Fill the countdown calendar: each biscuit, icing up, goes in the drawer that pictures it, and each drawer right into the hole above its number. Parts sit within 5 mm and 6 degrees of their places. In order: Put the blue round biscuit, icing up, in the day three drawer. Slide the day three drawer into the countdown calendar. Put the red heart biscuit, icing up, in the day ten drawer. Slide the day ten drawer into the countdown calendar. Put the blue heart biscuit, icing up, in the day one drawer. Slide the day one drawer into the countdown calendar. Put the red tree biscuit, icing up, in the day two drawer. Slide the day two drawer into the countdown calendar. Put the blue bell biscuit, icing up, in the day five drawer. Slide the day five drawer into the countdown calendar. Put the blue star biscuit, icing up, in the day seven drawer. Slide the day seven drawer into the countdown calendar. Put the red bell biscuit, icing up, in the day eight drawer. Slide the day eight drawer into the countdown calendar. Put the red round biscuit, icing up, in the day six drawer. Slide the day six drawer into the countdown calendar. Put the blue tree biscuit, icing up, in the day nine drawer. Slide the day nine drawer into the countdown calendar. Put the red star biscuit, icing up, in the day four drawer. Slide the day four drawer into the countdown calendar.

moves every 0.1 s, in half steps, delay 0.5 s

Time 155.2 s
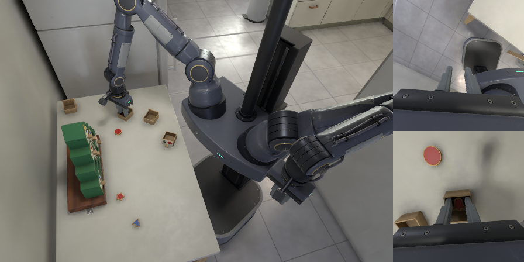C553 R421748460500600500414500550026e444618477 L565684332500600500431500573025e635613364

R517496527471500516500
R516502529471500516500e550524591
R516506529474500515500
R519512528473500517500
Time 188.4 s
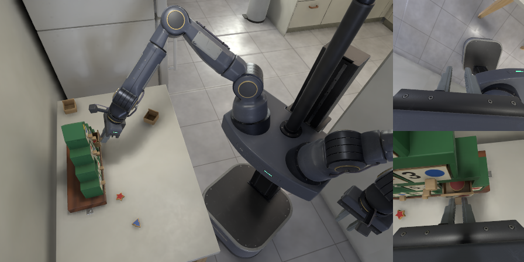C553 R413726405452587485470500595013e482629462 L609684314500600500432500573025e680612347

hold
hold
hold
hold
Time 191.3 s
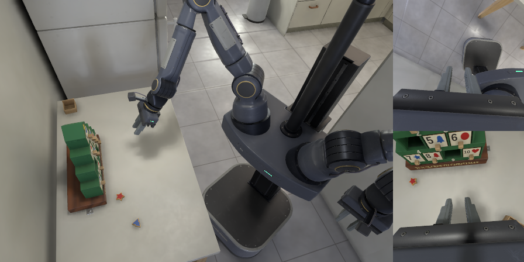C553 R445717411450584478468505595025e501609467 L609684314500600500432500573025e680612347

R537462390473466486500e488502473
R552470405481466479500e489502471
R563480420491466474500e489502469
R571492437501464472500e489502465
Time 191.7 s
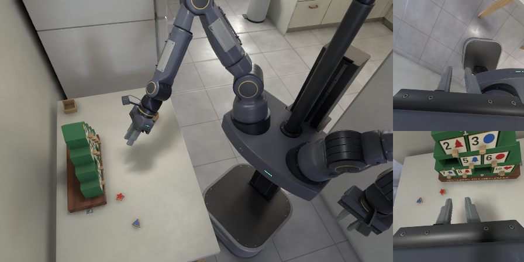C553 R442710391452575454456524586025e499608463 L609684314500600500432500573025e680612347

R569502462515468471500e492500464
R560510487526474474500e494498463
R550516506537480479500e497498462
R534516521544488484500e499498462
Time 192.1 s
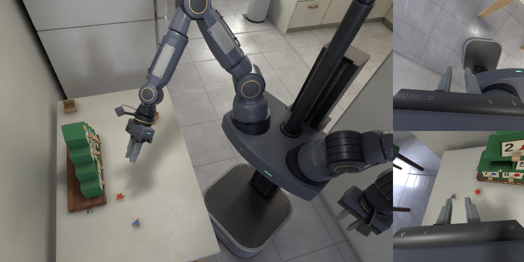C553 R449703370471570434442542570025e497608457 L609684314500600500432500573025e680612347

R518514534548494490500e501498463
R500510539546500498500e502498466
R490504544544506504500e503496468
R482498540542508509500e503496473
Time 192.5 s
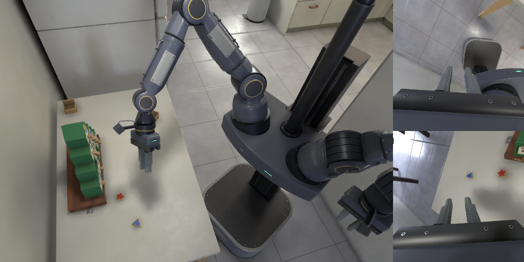C553 R465704361505581441436548560025e495608449 L609684314500600500432500573025e680612347

R480494537536510511500e504498476
R478490530528510512500e504498480
R482490522520508509500e502498486
R489492515515504506500e500500489
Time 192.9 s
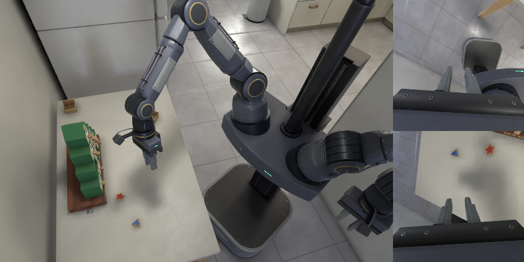C553 R467707367511595472437528572025e495608441 L609684314500600500432500573025e680613347

R497496507507502505500
hold
hold
hold
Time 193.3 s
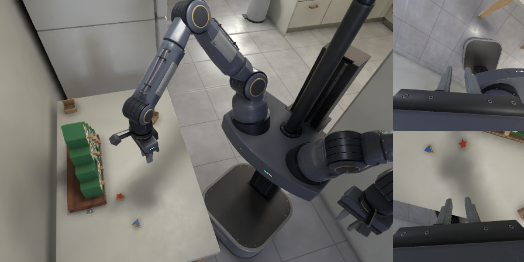C553 R463706374503600494440507580025e496607436 L609684314500600500432500573025e680613347

R500504496498492499509
R499510487498482499500
R498520471500466500500
R497528457500452500500
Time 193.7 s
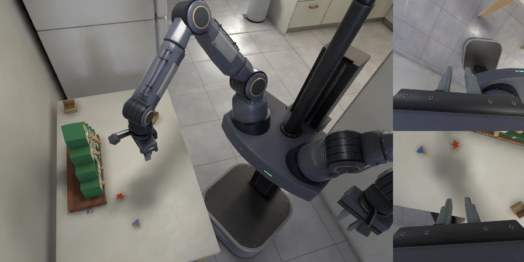C553 R461705376500600500442500582025e496607435 L609684314500600500432500573025e680613347

R497538446500440500500
R494542443500432500500
R496544439500428500500
R496542439498428499500
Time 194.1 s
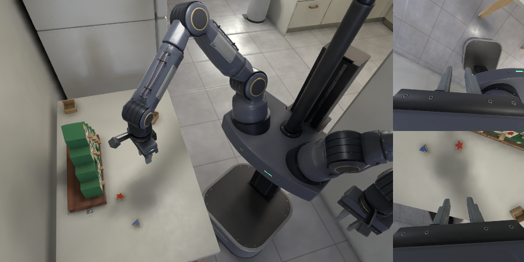C553 R461706374500600500435500576034e495608434 L609684314500600500432500573025e680612347

R495544437497426501500
R492544438499426502500
R494544439499428502500
R496544439497430501500
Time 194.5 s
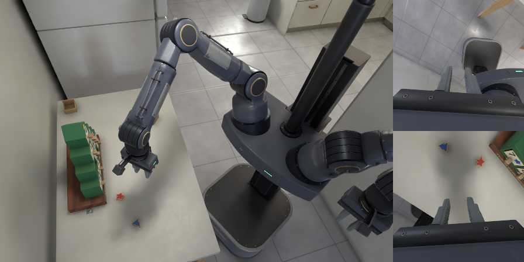C553 R460715362501600500408501539034e488617425 L609684314500600500432500573025e680613347

R496544439498430499500
R494544443500432500500e495572452
R495546452499442502500
R497544466499458502500
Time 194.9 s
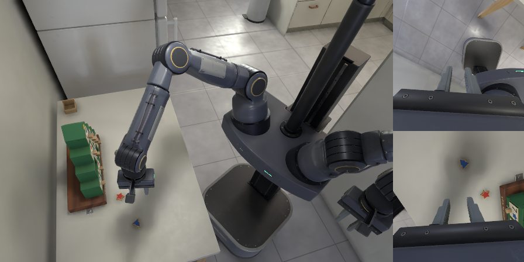C553 R458724349501600500400501491034e482630415 L609684314500600500432500573025e680613347

R499532482499476502500
R499520493497490501500
R498508499
R499502502500500500500
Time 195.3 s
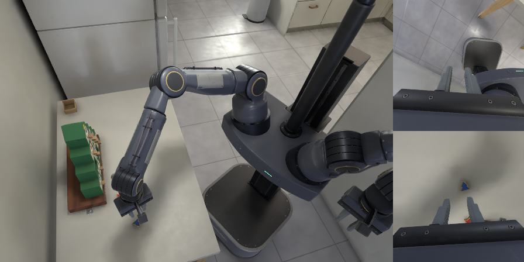C553 R457735335501600500421501438034e480644404 L609684314500600500432500573025e680613347

hold
hold
R501506503
R501516503
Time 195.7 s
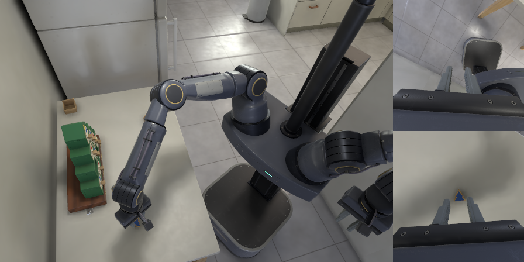C553 R456741331500600500432500427034e481652399 L609684314500600500432500573025e680613347

R502530501
R502538501
R499538502
R499536502499500502497
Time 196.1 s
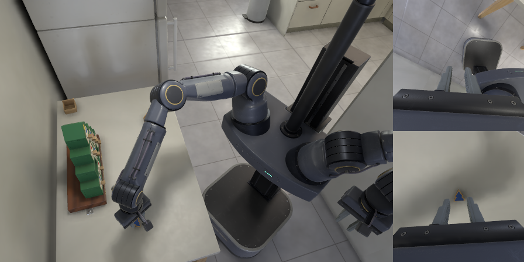C553 R456742331500600500432500427034e481652399 L609684314500600500432500573025e680613347

R499524502
R501514503
hold
R501500503498500499496
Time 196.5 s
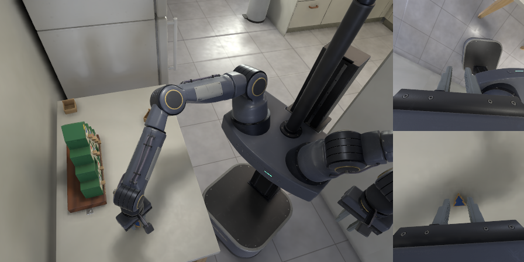C553 R457749331501600500432501427034e481656397 L609684314500600500432500573025e680613347

R501498503498500499497
hold
R502498501500500500497
hold
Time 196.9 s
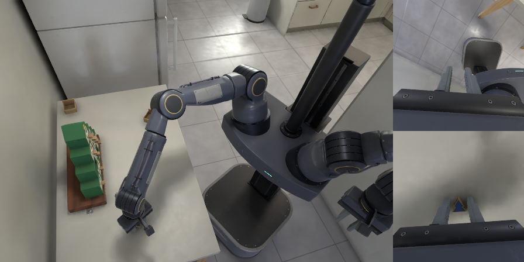C553 R456754331500600500432500427031e481660396 L609684314500600500432500573025e680613347

R501498503500500500497
hold
R499498502
hold
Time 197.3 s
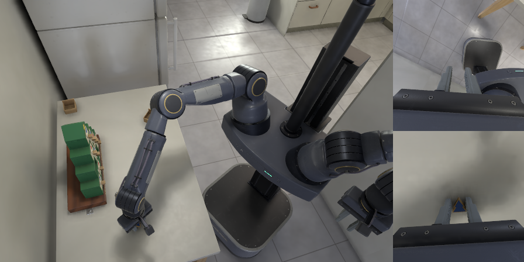C553 R456754331500600499432500427025e480660397 L609684314500600500432500573025e680613347

hold
R501490503
R501478503
R501460503
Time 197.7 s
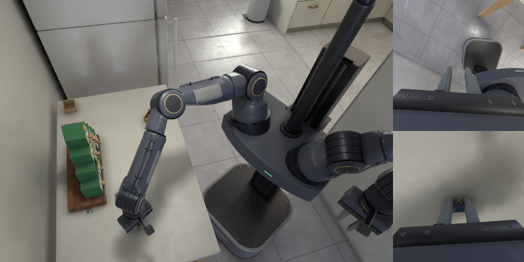C553 R457754331500600500432500427023e480660397 L609684314500600500432500573025e680613347

R501446507500502500500
R499440523500508500500
R499446548500514500500e486450546
R497464582500522500500
R498482606501528498500
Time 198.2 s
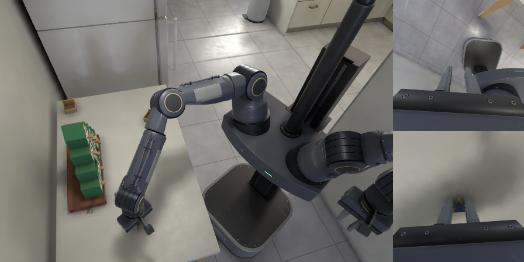C553 R456752331500600500432500427023e480658397 L609684314500600500432500573025e680613347

R497492623501532498500
R498496630500536500500
R497498632500536500500
R496500634501536498500
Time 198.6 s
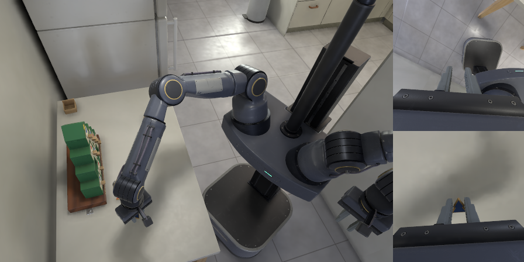C553 R456740336500600500428500431023e479648403 L609684314500600500432500573025e680613347

R498500634501536498500e512462588
R496500634500536500500
R496498634500538500500
R497498632501536498500
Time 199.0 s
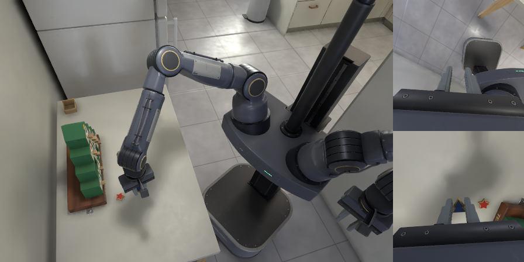C553 R456738361500600499414500450023e477635422 L609684314500600500432500573025e680612347

R499500633503536499500
R497500632502536501500
R497498632500536500500
R498498634500536500500
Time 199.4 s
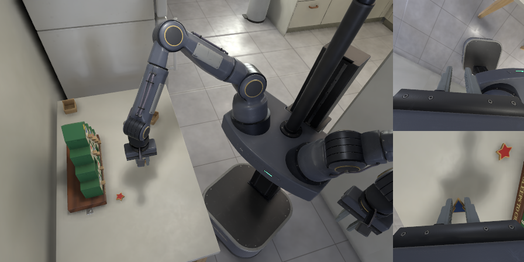C553 R455738390500600499403500475023e480626442 L609684314500600500432500573025e680613347

R498502630501536498500
R498504621501534498500
R498510600500528500500
R500516574502520501500e509510534
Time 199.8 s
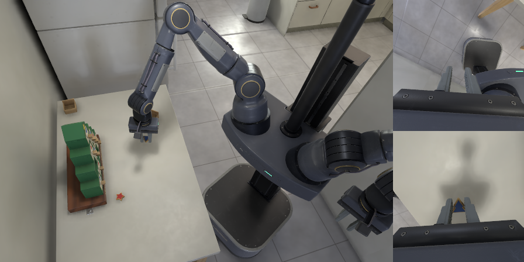C553 R454738418500600500400500503023e487619456 L609684314500600500432500573025e680612347

R500516541502512501500e501512522
R499514517e496510509
Re496504500
hold
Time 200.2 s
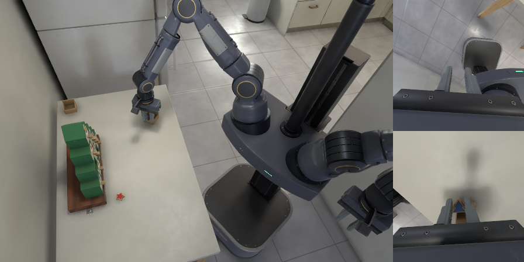C553 R454738443501600500403501526023e493616468 L609684314500600500432500573025e680612347

hold
hold
R501502498
R500506496
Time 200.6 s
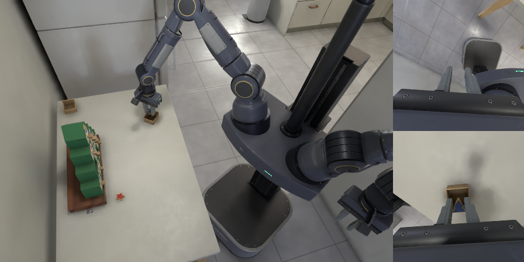C553 R454742456500600500408500539023e494619473 L609684315500600500432500573025e680612347

R501514494500498500500
R500524496
R501530498
R501530498
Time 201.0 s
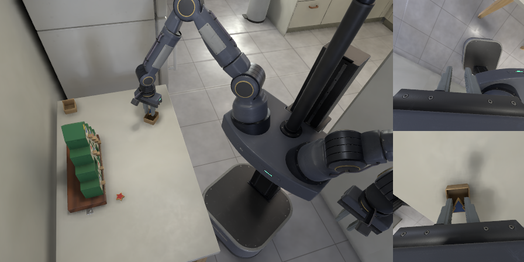C553 R454742456500600500408500538023e494619473 L609684314500600500432500573025e680612347

R503526499
R500522500
R502514501
R502508501500500500503
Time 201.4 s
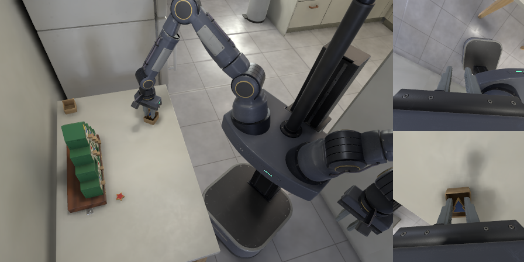C553 R453747455500600500407500538023e491621473 L609684314500600500432500573025e680612347

hold
hold
hold
hold
